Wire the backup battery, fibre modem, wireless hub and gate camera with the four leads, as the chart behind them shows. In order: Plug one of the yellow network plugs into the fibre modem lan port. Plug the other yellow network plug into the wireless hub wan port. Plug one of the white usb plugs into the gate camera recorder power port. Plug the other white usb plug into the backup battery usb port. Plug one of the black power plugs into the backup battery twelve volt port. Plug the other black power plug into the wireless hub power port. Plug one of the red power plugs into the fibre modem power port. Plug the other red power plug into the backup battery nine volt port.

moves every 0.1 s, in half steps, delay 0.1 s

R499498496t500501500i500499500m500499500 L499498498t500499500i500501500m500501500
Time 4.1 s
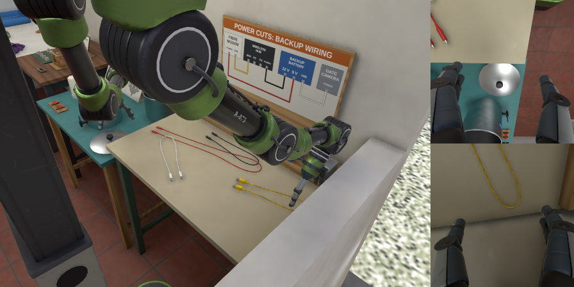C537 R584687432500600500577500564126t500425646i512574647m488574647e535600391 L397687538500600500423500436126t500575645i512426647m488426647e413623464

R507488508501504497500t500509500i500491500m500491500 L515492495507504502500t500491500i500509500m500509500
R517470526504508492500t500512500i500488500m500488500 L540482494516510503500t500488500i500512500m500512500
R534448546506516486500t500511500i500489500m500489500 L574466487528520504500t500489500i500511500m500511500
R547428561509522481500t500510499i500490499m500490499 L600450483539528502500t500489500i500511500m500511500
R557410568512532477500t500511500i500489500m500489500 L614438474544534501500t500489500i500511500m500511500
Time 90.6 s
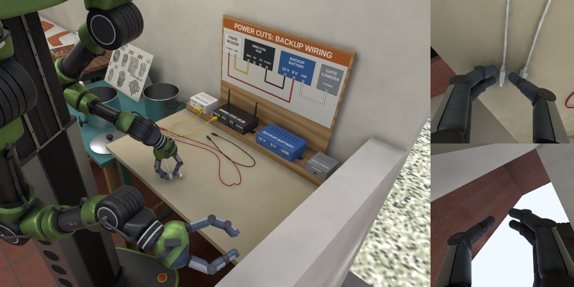C537 R513632344599508508497447585022t500480646i512519647m488519647e383656377 L462708476509599494595493530020t500519646i512482647m488482647e365623504

L499512498
hold
Li500499501
Lt500495500i500503501m500505500
hold
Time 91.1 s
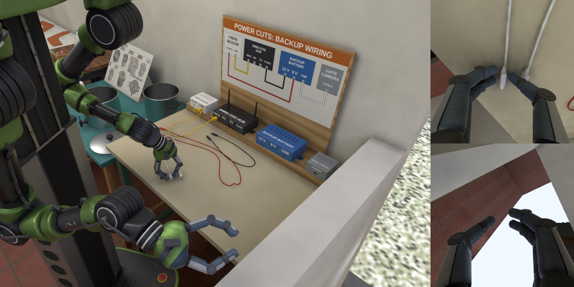C537 R513632344599507508497447585022t500480646i512519647m488519647e382655377 L462709476509599494595493530018t500518646i512484646m488483647e366623504

Lt500495500m500506500
Lt500495500i500503501m500506500
Lt500495500i500503501m500506500
Lt500495500i500503501m500506500
Lt500500499i500503501m500501500
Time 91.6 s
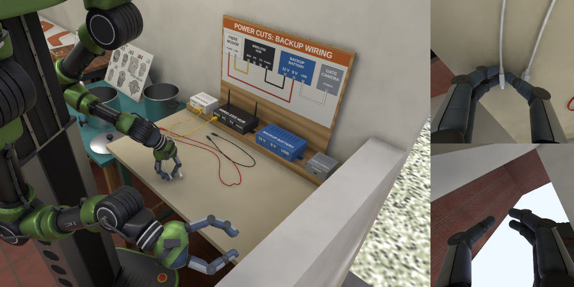C537 R513632344599507508497447585022t500480646i512519647m488519647e382656377 L462709476509599494595493531006t500512646i512487646m488490648e366623505

Li500504501m500500499
Lt500495498i500501500m500505498
Lt500490497i500502499m500508497
Lt500487495i500505498m500511496
Li500506498m500511496
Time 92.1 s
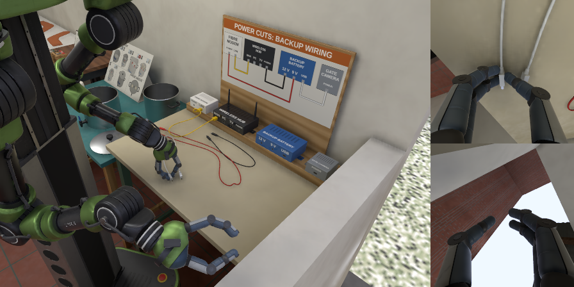C537 R513632344599507508497447585022t500480646i512519647m488519647e382656377 L462709476509599494595493530004t500510645i512488645m488490647e366623504

hold
hold
L500500500
L500494500
L500488500
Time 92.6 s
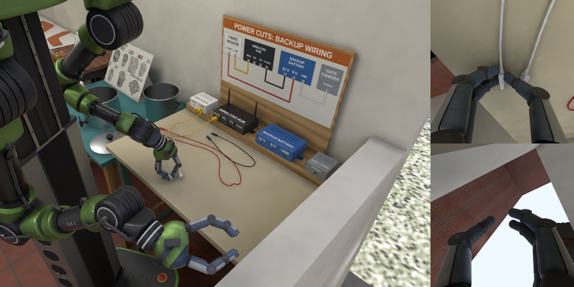C537 R513632344599507508497447585022t500480646i512519647m488519647e383656377 L462709476509599494595493530004t500510645i512488646m488490647e366623505

L502482499
L500478500
L500474500
L500470500
L506466498499500498500
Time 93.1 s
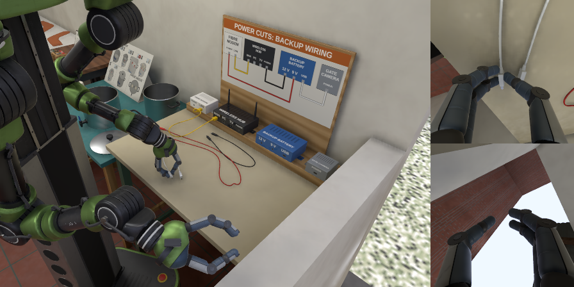C537 R513632344599507508497447585022t500480646i512519647m488519647e383656377 L462704476509599494595493530004t500509645i512487646m488490648e365622505

L531466486494496494500
L564466469488492487500
L592464454479488481500
L610460444474486479500
L618456442472484477500
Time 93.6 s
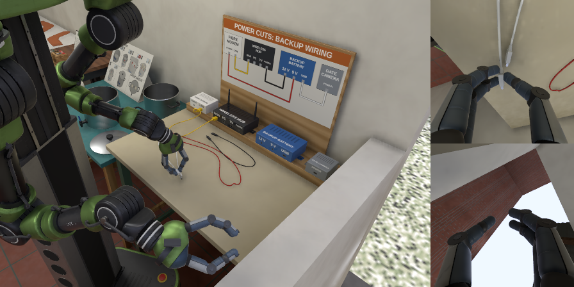C537 R513632344599507508497447585022t500480646i512519647m488519647e383656377 L475697470519597485592488537004t500509645i512487646m488490648e369628500

L620452441470484478500
L620448441466484479500
L618446442464484480500
L618444442462484480500
L618444442459484482500
